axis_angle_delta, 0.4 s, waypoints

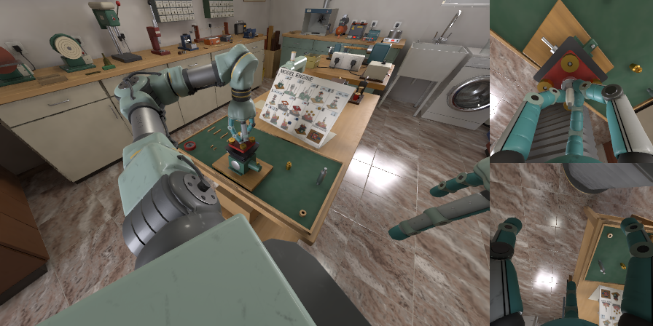R 383 -3 292, 0 0 -100, 0 100 0, 142, tips 0 -82 147, 71 41 147, -71 41 147. L 319 501 174, 1 0 -100, 100 9 1, 10, tips 0 11 145, -4 -15 142, -11 6 142. Base. Head 59 45. Camera 68 73 534, 37 61 -71, 85 -52 0

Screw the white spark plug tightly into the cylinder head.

right position: 0.0 -0.1 0.0
left position: -0.2 -0.3 0.1; rotation: 0.01 0.01 -1.00 56.8; gripper: 0.0; thumb: 0.0 -1.2 -0.6; index: -0.3 1.9 -0.6; middle: 1.5 -0.4 -0.6
base: 0.0 0.0 0.0
